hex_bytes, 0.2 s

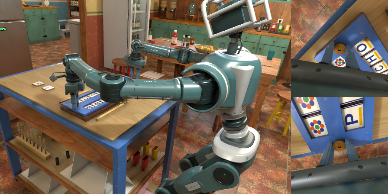R -35 488 1293, 0 100 1, -84 0 54, 29. L -297 489 890, -1 100 0, -2 0 100, 27. Base. Camera 557, 3 43 90, 100 -7 0

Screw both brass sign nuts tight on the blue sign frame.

8007FF8007E780CD40D6B7FD7FF8048087F4D3FD56800800800
